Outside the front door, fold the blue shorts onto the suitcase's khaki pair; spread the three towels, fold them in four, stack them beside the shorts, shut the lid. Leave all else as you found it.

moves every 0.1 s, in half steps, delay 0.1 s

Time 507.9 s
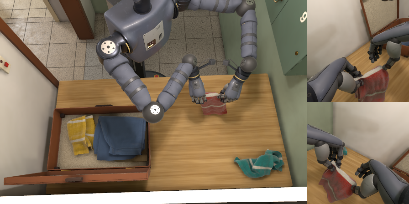C570 R564789364531595498511494401030t515524624i521570626m504570625r488570621l472572609e500740325 L586789362471596503525505597004t515468625i522450626m503448627r488456620l472451609e614738462

R500500500
hold
R497494498t500493500i500507500m500507500r500507500l500507500 L500498500501500503500
R486484495t500490500i500509500m500510500r500510500l500509500 L502498501501500506500e501496503
R474476485500496500500 L505496503500498507500
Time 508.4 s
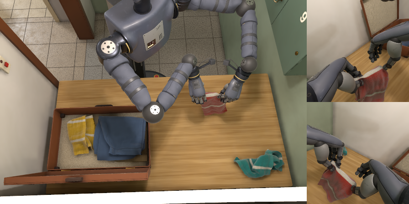C570 R564788363531595498511494401037t515521625i521573626m504573625r488574621l472575609e500740325 L586789362469595503525505597004t515468625i522450626m503448627r488456620l472451609e614738462

R464476468497490501500l500505500 L509494508500496507500
R456482451496482502500l500502500 L511494512500494510500
R455494438493476503500e413470451 L513492516499492509500
R456504429493472503500e397466452 L514492519500492507500
R455508427493472503500 L514490522500490507500
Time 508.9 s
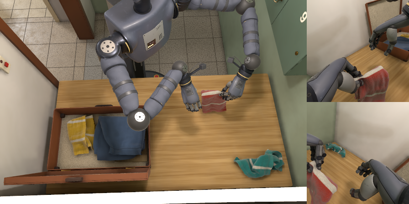C570 R553784352530595499526491404050t515514624i521579626m504579625r488580621l472582609e485735315 L589787365462593501520507598004t515468625i522450626m503448627r488456620l472451609e615738466

R453510427493472503500 L516492523498490506500
R452510429492472502500 L517492521498490506500
R448510434492478502500e384486489 L516494523499490504500
R442512439495490504500e400484498 L515494524499492504500
R439516444496500507500 L515496524499492504500
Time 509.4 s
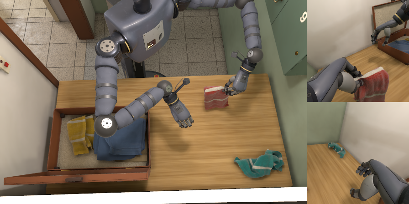C570 R540787332528596500548486413050t515514624i521579626m504580625r488580621l472582609e453730308 L593785371458590496511509599003t515468625i522450626m503448627r488456620l472451609e614738474

R435516449494504506500 L515496524499492504500
R433516450494504506500 L516496526498490503500
R430518450496504507500 L516496526499490502500
R430518453497504505500e418492522 L514496526499492502500
R431518451495504504500 L514498526498492503500
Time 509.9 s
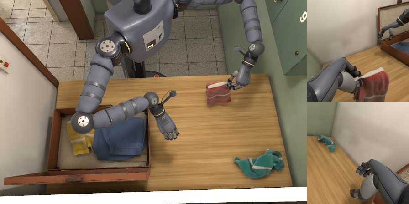C570 R522792318522597495547485413050t515514624i521579626m504580625r488580621l472582609e429729310 L597784378455589492502510599003t514467625i522450626m503448627r488456620l472451609e613737483

R431516451494504506500 L514498526498492503500
R429518455496504507500 L515496524498492503500
R429516459497508505500 L513496523499492502500
R425514469497516505500 L511498519499492502500
R421514478499522504500 L510498517499494502500
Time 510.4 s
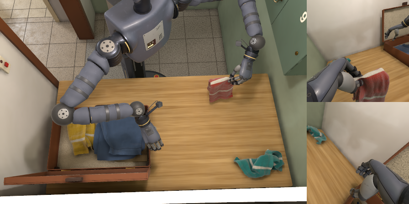C570 R502797306517598490542483411050t515514624i521579626m504580625r488580621l472582609e409729319 L601784384454588487495512599003t514467625i522450626m502448627r488456620l472451609e611736491

R418512486501526503500 L507500514500494500500
R416512489501528503500 L507500514500494500500
R415512491501528503500 L505500513500496500500
R416512492501528503500 L507500512500496500500
R416512492502528504500 L507500512500494500500
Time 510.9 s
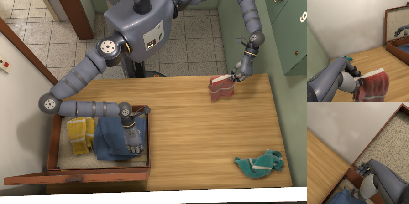C570 R480800302512598486519484403050t515514624i521579626m504580625r488580621l472582609e394728330 L603784388455588484490513599003t514467625i522450626m502448628r488456620l472451609e610736496

R416512492502528504500 L507500512
R414510492501528503500e461494546 L505500513500496500500
R414510492501528503500e464498550 L505500513497494501500e494490516
R415512493502530504500e469496549 L505498513497494501500
R416512492501530503500e474494543 L507498512500496500500
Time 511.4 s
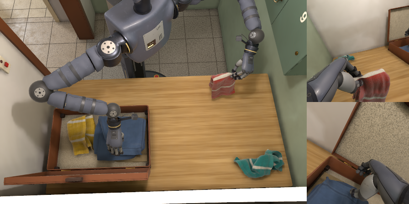C570 R456803300505599485494486401050t515514624i521579626m504580625r488580621l472582609e383726343 L605784391455587481485514598003t514467624i522450626m502448628r488456620l472451609e608734500

R416514492501528503500e476492542 L507500512500496500500
R417516495502526504500e476492542 L507500512500494500500
R417520502503522502500e479494546 L505500511
R416524506503520502500 L505500511500496500500
R418526510504518501500 L505498511
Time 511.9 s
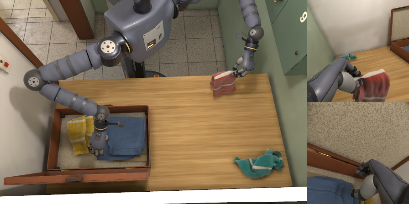C570 R433808299500599487470487405050t515514624i521579626m504580625r488580621l472582609e376724356 L606784394456587480482514597003t514467624i522450626m502447628r488456620l472451609e607733503

R420530511504516501500 L503498509500498500500
R420530511504516501500 L504500508500498500500
R419530513504516501500 L504500508500496500500
R419530513504516501500 L506500509
R419530513506516499500 L503500509500496500500
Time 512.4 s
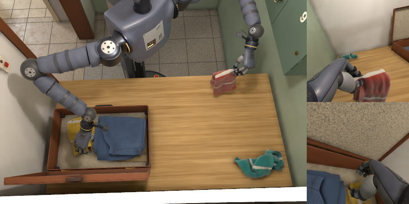C570 R411816302498600491456491411050t515514624i521579626m504580625r488580621l472582609e372721366 L608784396457587478479514597003t514467624i522450626m502447628r488456620l472451609e606732506

R419530513506516499500 L503498509
R427526511504514501500e494500523 L503500509500498500500
R444520508502510501500 L503500507500498500500
R465512505502506501500 L502500504
R483506503
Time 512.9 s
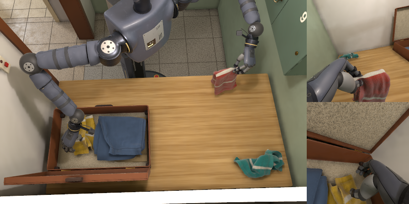C570 R393823305497600495445494416050t515514624i521579626m504580625r488580621l472582609e371720373 L608784398457588477477514596003t514467624i522450626m502447628r488456620l472451609e605731508

R497502501500502500500
R500500500
hold
hold
hold
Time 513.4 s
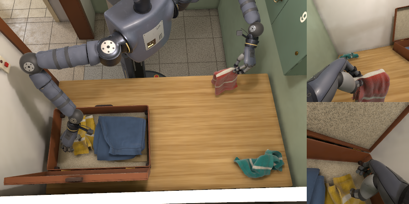C570 R392823306497600495445495417050t515514624i521579626m504580625r488580621l472582609e371720373 L609784398457588477477514596003t514467624i522450626m502447628r487456620l472451609e605731508

hold
hold
hold
hold
hold
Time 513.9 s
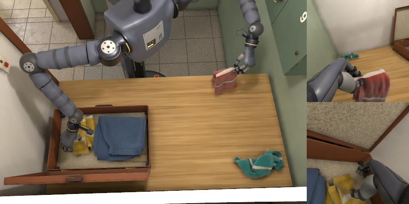C570 R392823306497600495445495417050t515514624i521579626m504580625r488580621l472582609e371720373 L609784398457587477477514596003t514467624i522450626m502447628r487456620l472451609e605731508

hold
hold
hold
hold
hold
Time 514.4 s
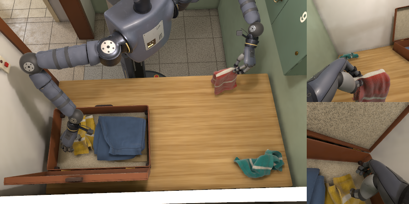C570 R392823306497600495445495417050t515514624i521579626m504580625r488580621l472582609e371720373 L609784398457587477477514596003t514467624i522450626m502447628r487456620l472451609e605731508

hold
hold
hold
hold
hold
R501510498504498498500
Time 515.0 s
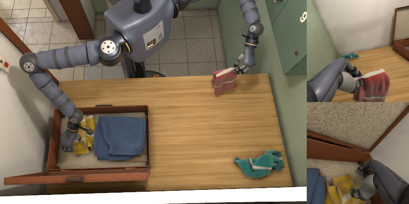C570 R392823306497600495445495417050t515514624i521579626m504580625r488580621l472582609e371720373 L609784398457588477477514596003t514467624i522450626m502447628r487456620l472451609e605731508

R502520497507498497500
R502532494509496494500
R503542492513494492500
R502544494514494490500
R503540495513496492500
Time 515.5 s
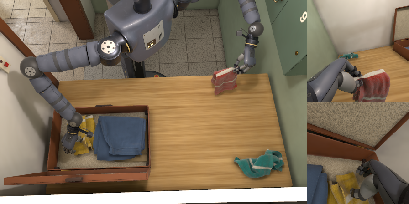C570 R392830305502600502447503415050t515514624i521579626m504580625r488580621l472582609e372721367 L609784398457587477477514596003t514467624i522450626m502447628r487456620l472451609e605731508

R502532497508498496500
R501524498
R500520500
R500518500
R500518500
